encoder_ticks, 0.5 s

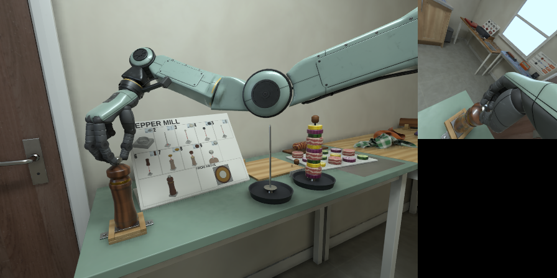R joints -1 65 48 35 -98 -61, 812 135 204, 1 1 -100, 31 95 1, 14, tips 19 39 148, 32 71 150, 8 72 149, -14 52 68. Torso joints 589. Base. Camera 404 488 325, 40 -90 -19, -92 -39 -6
2038,2791,2599,2452,934,1349,14,19,39,148,32,71,150,8,72,149,-14,52,68,589,0,0,2048

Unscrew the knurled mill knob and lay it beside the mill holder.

2039,2819,2525,2459,937,1286,0,23,72,134,28,53,143,7,57,142,-14,52,68,588,0,0,2048
